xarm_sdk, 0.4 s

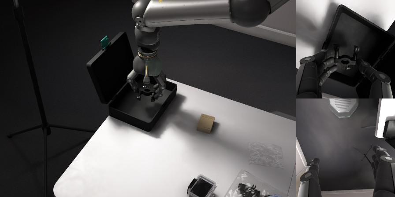R 560 8 457, 0 0 -100, 0 100 0, 126, tips 0 -75 145, 23 74 147, 0 74 147, -23 74 147. L 518 508 76, -1 -1 -100, 94 34 -1, 53, tips 0 35 145, 23 -34 147, 0 -36 147, -23 -28 146. Camera 121 1362 943, 30 -65 -69, -90 -44 3
right.set_servo_cartesian([559.6, 8.2, 457.1, -179.8, -0.1, 180.0])
right.set_gripper_position(850)
right.move_thumb(0.0, -75.3, 145.1)
right.move_index(23.0, 73.6, 146.7)
right.move_middle(0.0, 73.6, 146.7)
right.move_ring(-23.0, 73.6, 146.7)
left.set_servo_cartesian([517.7, 507.7, 76.5, -179.3, 0.5, 110.1])
left.set_gripper_position(357)
left.move_thumb(0.0, 35.0, 144.8)
left.move_index(23.0, -34.0, 146.5)
left.move_middle(0.0, -35.8, 147.0)
left.move_ring(-23.0, -27.7, 145.8)

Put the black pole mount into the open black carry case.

right.set_servo_cartesian([560.0, 7.7, 456.8, -179.9, -0.1, 180.0])
left.set_servo_cartesian([518.6, 507.0, 42.8, -179.3, 0.5, 110.2])
left.set_gripper_position(257)
left.move_thumb(0.0, 24.1, 142.9)
left.move_index(23.0, -27.6, 145.7)
left.move_middle(0.0, -25.8, 145.8)
left.move_ring(-23.0, -28.1, 145.5)
